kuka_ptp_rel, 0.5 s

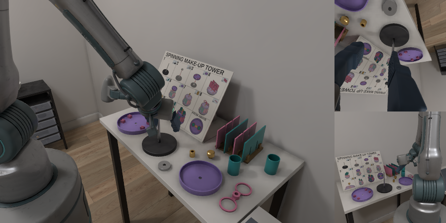R joints 34 9 136 58 45 -120, 424 -83 977, 41 45 -79, -67 74 8, 54. Torso joints 138. Base. Camera 98 -618 1370, 49 72 -49, 82 -57 -2

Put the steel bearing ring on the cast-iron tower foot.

PTP_REL {A1 0.01, A2 -0.06, A3 -0.03, A4 -0.08, A5 0.05, A6 0.10}
SET_torso({t1 -43.2})
